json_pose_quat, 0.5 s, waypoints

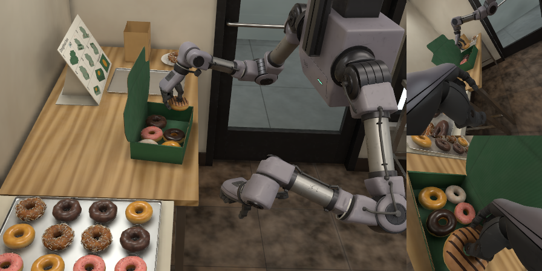R 470 -390 965, -14 -4 -99, 94 30 -14, 15, tips 14 25 124, 22 66 125, 5 44 67, -12 41 59, -27 39 53. L 360 261 1004, 3 -17 -98, -16 97 -17, 30, tips 15 -16 124, 23 -77 126, 5 -44 74, -11 -40 66, -27 -37 60. Base. Camera 675 1195 1922, -17 -80 -57, -98 17 5
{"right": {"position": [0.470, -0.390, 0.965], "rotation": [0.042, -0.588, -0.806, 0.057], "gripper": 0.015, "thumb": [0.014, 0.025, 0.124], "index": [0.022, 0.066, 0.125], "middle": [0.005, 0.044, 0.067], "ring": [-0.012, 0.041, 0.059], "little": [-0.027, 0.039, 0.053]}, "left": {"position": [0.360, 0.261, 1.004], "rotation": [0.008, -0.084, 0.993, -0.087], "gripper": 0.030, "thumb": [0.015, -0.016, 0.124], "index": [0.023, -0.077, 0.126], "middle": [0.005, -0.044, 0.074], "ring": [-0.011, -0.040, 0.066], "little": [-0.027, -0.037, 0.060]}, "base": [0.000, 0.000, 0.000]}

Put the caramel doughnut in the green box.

{"right": {"position": [0.478, -0.391, 0.903], "gripper": 0.001, "thumb": [0.016, 0.031, 0.123], "index": [0.022, 0.062, 0.124], "ring": [-0.011, 0.041, 0.059]}, "left": {"position": [0.361, 0.260, 1.004], "thumb": [0.015, -0.015, 0.124], "index": [0.023, -0.076, 0.126]}}
